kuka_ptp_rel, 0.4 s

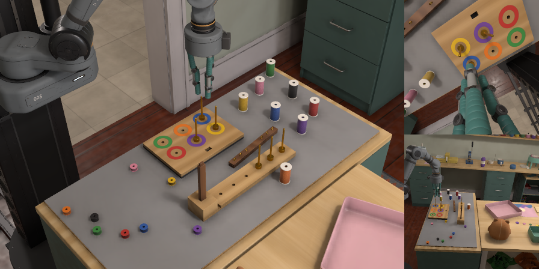R joints -37 -13 24 108 -18 56 26, 414 355 149, 3 -2 -100, 20 -98 3, 24. Torso joints 807. Camera 1376 -485 1136, -56 48 -67, 66 75 -2

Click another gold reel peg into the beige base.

PTP_REL {A1 0.76, A2 2.31, A3 9.26, A4 -13.36, A5 -13.63, A6 4.15, A7 -3.72}
